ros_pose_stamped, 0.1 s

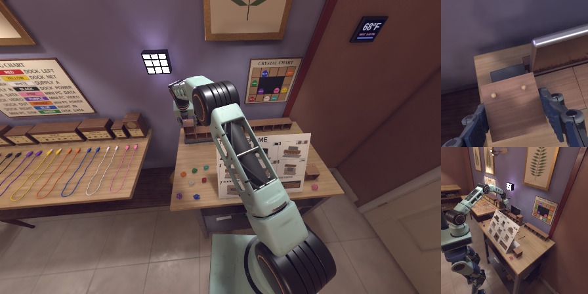R 689 349 139, 34 6 -94, 17 -99 0, 65. Base. Camera -1 137 706, 67 2 -74, 3 -100 0
pose: {position: {x: 0.6891, y: 0.3488, z: 0.1391}, orientation: {x: -0.981, y: -0.082, z: -0.176, w: 0.016}}
gripper: {position: 0.0648}
base: {forward: 0.0000, left: 0.0000, turn_left: 0.000}

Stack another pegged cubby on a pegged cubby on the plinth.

pose: {position: {x: 0.6892, y: 0.3487, z: 0.1371}, orientation: {x: -0.981, y: -0.081, z: -0.176, w: 0.016}}
gripper: {position: 0.0570}
